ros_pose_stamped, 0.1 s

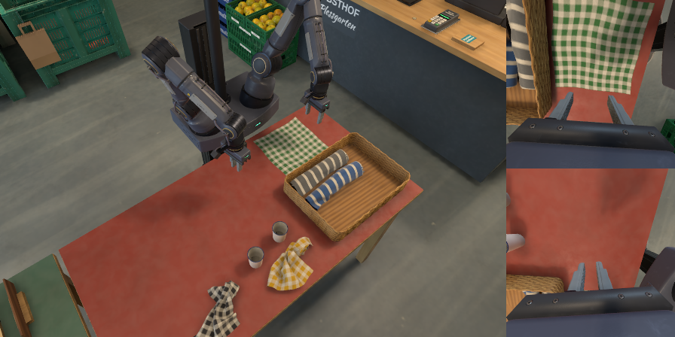R 380 -205 181, 0 0 -100, -99 -16 0, 20. L 349 240 152, 0 0 -100, -100 1 0, 64. Base. Camera 1037 -621 1216, -47 36 -80, 61 79 -1
right_pose: {position: {x: 0.3798, y: -0.2052, z: 0.1815}, orientation: {x: 0.762, y: -0.648, z: 0.000, w: 0.003}}
right_gripper: {position: 0.0203}
left_pose: {position: {x: 0.3488, y: 0.2402, z: 0.1516}, orientation: {x: 0.704, y: -0.710, z: 0.000, w: 0.001}}
left_gripper: {position: 0.0642}
base: {forward: 0.0000, left: 0.0000, turn_left: 0.000}

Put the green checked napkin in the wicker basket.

right_pose: {position: {x: 0.3773, y: -0.1888, z: 0.1761}, orientation: {x: 0.757, y: -0.653, z: -0.001, w: 0.004}}
right_gripper: {position: 0.0362}
left_pose: {position: {x: 0.3483, y: 0.2398, z: 0.1490}, orientation: {x: 0.704, y: -0.710, z: 0.000, w: 0.001}}
left_gripper: {position: 0.0362}
base: {forward: 0.0001, left: 0.0001, turn_left: 0.000}
